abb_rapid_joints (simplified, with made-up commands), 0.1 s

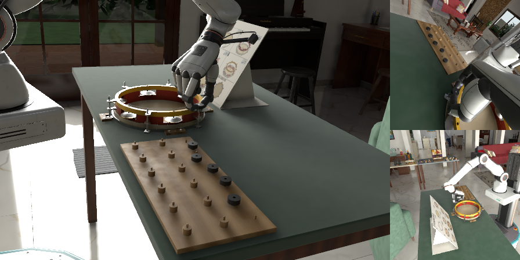R joints 9 44 83 -48 107 127, 558 -148 55, 0 0 -100, -97 -25 0, 10, tips 25 44 154, 25 86 157, 9 64 89, -14 60 80, -31 59 72. Torso joints 489. Base. Camera -146 -936 426, 61 69 -38, 76 -64 6
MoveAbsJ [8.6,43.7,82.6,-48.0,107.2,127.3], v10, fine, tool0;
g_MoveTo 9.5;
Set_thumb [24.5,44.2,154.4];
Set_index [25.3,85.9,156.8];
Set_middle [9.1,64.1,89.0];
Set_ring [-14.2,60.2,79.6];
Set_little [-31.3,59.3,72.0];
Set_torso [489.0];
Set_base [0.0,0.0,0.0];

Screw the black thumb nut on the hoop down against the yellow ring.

MoveAbsJ [13.6,47.2,76.2,-39.3,114.3,139.4], v400, fine, tool0;
g_MoveTo 0.0;
Set_thumb [25.5,52.2,151.2];
Set_index [26.6,78.1,152.5];
Set_middle [9.1,64.1,88.9];
Set_ring [-14.4,60.5,79.4];
Set_little [-30.7,59.3,71.8];
Set_base [0.1,0.0,0.0];
